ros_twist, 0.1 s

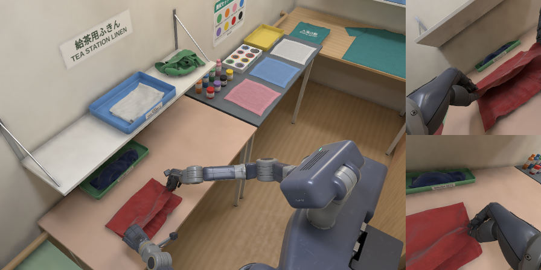R 648 -121 71, 24 38 -90, 72 -69 -9, 0, tips 14 38 125, 22 51 126, 4 52 126, -13 47 122, -28 49 109. L 617 140 77, 49 -18 -85, -85 14 -52, 0, tips 15 -40 125, 22 -52 126, 2 -48 126, -12 -47 121, -28 -49 109. Base. Camera 58 483 1279, 39 -58 -72, -83 -56 0

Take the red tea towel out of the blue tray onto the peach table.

right_twist: {linear: {x: -0.005, y: -0.001, z: -0.011}, angular: {x: -0.05, y: 0.04, z: 0.00}}
right_gripper: {position: 0.000}
right_thumb: {thumb_x: 0.000, thumb_y: 0.000, thumb_z: 0.000}
right_index: {index_x: 0.000, index_y: 0.000, index_z: 0.000}
right_middle: {middle_x: 0.000, middle_y: 0.000, middle_z: 0.000}
right_ring: {ring_x: 0.000, ring_y: 0.000, ring_z: 0.000}
right_little: {little_x: 0.000, little_y: 0.000, little_z: 0.000}
left_twist: {linear: {x: -0.011, y: 0.000, z: -0.012}, angular: {x: 0.00, y: 0.00, z: 0.00}}
left_gripper: {position: 0.000}
left_thumb: {thumb_x: 0.000, thumb_y: 0.000, thumb_z: 0.000}
left_index: {index_x: 0.000, index_y: 0.000, index_z: 0.000}
left_middle: {middle_x: 0.000, middle_y: 0.000, middle_z: 0.000}
left_ring: {ring_x: 0.000, ring_y: 0.000, ring_z: 0.000}
left_little: {little_x: 0.000, little_y: 0.000, little_z: 0.000}
cmd_vel: {linear: {x: 0.000, y: 0.000}, angular: {z: 0.00}}
